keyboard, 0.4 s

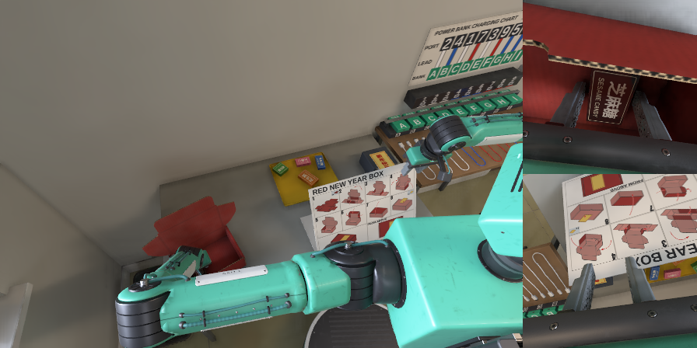R 440 726 576, -3 98 22, -98 0 -17, 37. L -298 1053 394, -12 97 19, -87 -1 -50, 57. Base. Camera 1872, -4 78 62, 100 5 0

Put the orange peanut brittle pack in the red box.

L> d4 r67 s2
